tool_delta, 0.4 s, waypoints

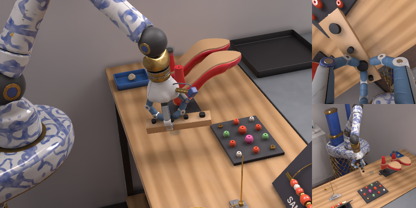R -15 756 1088, 12 99 3, -86 12 -49, 25, tips 0 -20 131, 20 11 133, -17 9 131. Camera 857, -4 54 84, 100 7 0

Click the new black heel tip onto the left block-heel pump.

R484474408524509500485t500522482i468481462m529484469
